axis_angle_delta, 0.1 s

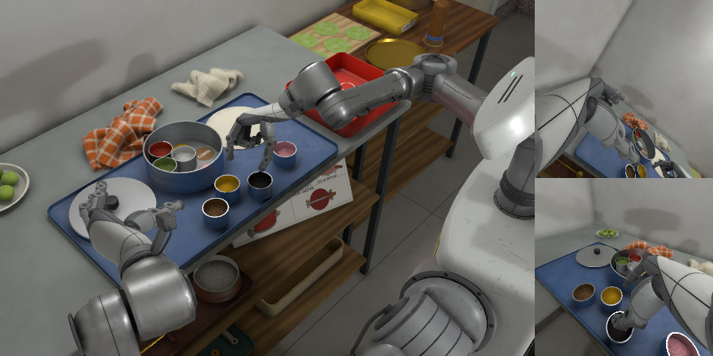R 602 -67 99, -6 50 -87, 99 15 1, 40, tips 12 12 134, 16 89 135, 7 47 80, -11 43 71. L 535 295 326, 38 -87 -30, -91 -41 1, 104, tips 9 10 133, 25 -112 135, 6 -113 135, -11 -113 131. Base. Camera 27 688 966, 41 -59 -70, -82 -57 1

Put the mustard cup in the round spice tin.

right position: -2.6 -1.2 -1.5; rotation: -0.09 0.42 0.90 1.4; thumb: 0.0 0.0 0.0; index: 0.0 0.0 0.0; middle: 0.0 0.0 0.0; ring: 0.0 0.0 0.0
left position: 0.0 0.0 0.0; rotation: 0.94 -0.17 0.31 0.1
